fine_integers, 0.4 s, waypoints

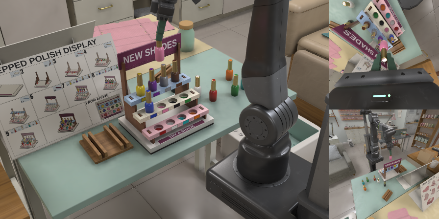R 498 1 367, 16 17 -97, -75 66 -1, 17. Base. Camera -408 765 921, 62 -53 -58, -67 -74 -3
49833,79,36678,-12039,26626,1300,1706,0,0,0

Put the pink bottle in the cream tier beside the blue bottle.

47865,1400,28309,-3243,28932,374,1221,-9,-14,0
